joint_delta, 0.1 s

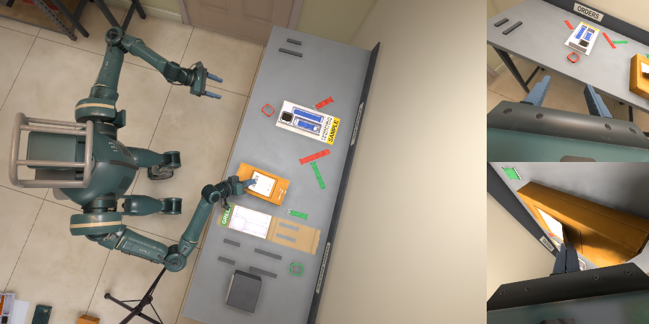R joints 64 30 -62 99 -150 64 163, 632 -80 66, 80 24 -55, -60 29 -75, 0. L joints 89 81 -78 123 -119 54 44, 517 323 151, 81 -12 -57, -13 -99 1, 66. Torso joints 302. Base. Camera 585 -208 1243, 1 18 -98, 100 -7 0

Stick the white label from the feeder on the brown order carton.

R498494515486539508488499
